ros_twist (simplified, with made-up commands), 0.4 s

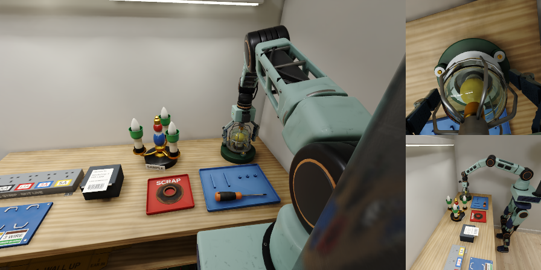R 674 -113 75, 0 0 -100, 2 -100 0, 134. Base. Camera -87 187 580, 85 -13 -51, -14 -99 2

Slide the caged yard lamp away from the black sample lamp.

twist: {linear: {x: 0.000, y: 0.000, z: 0.000}, angular: {x: 0.00, y: 0.00, z: 0.00}}
gripper: {position: 0.089}
cmd_vel: {linear: {x: 0.000, y: 0.000}, angular: {z: 0.000}}
